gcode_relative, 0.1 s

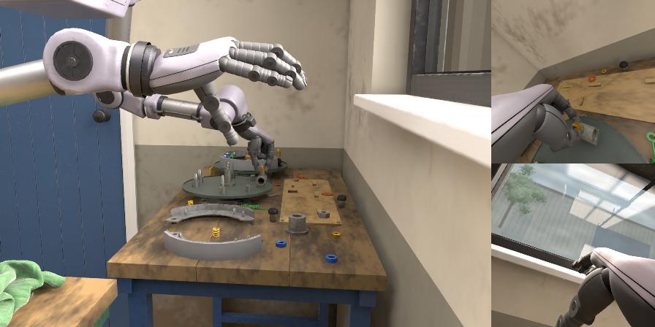R 381 -256 310, 70 26 -67, 71 -17 68, 96, tips 15 -12 123, 26 105 124, 5 106 125, -16 106 122, -40 102 103. L 327 452 88, 0 1 -100, -70 -72 0, 0, tips 13 -35 124, 21 -57 126, 5 -45 63, -12 -43 55, -28 -40 51. Base. Camera 423 -826 346, -11 98 -19, 99 11 0

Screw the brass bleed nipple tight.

T2 G91 G1 X0.4 Y0.1 Z-0.2 A0.0 B0.0 C-6.0 S0.0
